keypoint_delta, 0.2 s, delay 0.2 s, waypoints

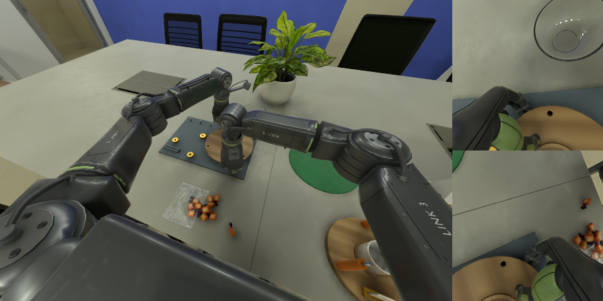R 27 476 351, -11 82 57, 14 58 -80, 33, tips 15 23 125, 23 70 125, 7 70 125, -10 40 66, -22 39 59. L 2 475 519, 10 81 -58, 14 -59 -80, 33, tips 15 -22 125, 23 -71 125, 6 -70 125, -10 -40 66, -22 -39 60. Base. Head 20 50. Camera 509, 0 77 64, 100 0 0

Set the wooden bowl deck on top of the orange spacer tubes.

R500504507499495506500501500t500500500i500502500m500504502r500500500l500500500 L502504492498495495498501502t500500499i500499500m500498501r500500500l500500501 B500500500 E500498
